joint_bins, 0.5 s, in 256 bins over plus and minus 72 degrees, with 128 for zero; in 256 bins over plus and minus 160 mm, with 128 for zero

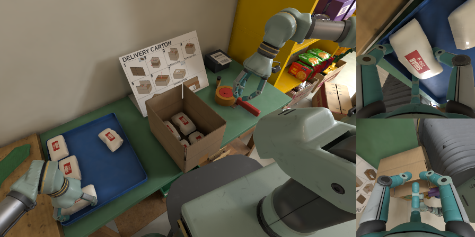R joints 138 57 -124 113 -70 87 53, 390 -221 258, -9 41 -91, -82 49 30, 20, tips 0 -18 146, 16 9 147, -15 9 147. L joints 110 83 -124 122 -123 92 15, 343 427 24, 0 0 -100, 100 5 0, 83, tips 0 45 147, 51 -30 147, -38 -23 147. Torso joints 272. Base. Camera 24 168 733, 58 -23 -78, -39 -92 -2

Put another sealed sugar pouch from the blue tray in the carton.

128 128 128 128 128 128 128 35 128 128 128 128 128 128 128 128 128 128 128 128 128 128 128 128 65 128 115 125 110 139 126 144 137 123 128 128 128 128
